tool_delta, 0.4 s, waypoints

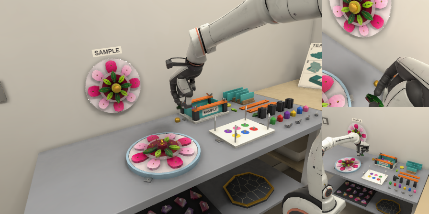R 57 288 757, 0 100 1, -37 -1 93, 6, tips 25 47 155, 25 85 157, 9 64 89, -14 61 79, -31 59 72. Base. Camera 426, -4 34 94, 99 11 0

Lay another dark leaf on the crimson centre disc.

R568440553501500496494t501506498i501494497m500500500r500500500l501500501 B500500500
